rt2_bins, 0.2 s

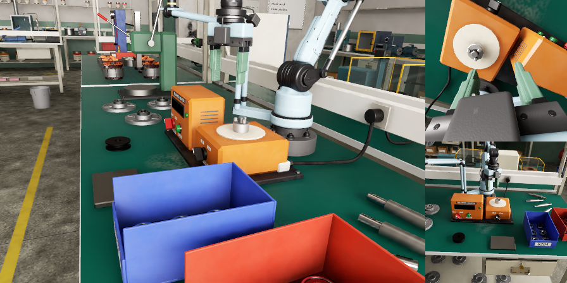R 207 -100 1020, 0 0 -100, 0 -100 0, 58. Camera 888 285 1137, -80 -50 -34, -54 84 3

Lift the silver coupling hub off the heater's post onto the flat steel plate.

0 132 150 104 128 128 128 97
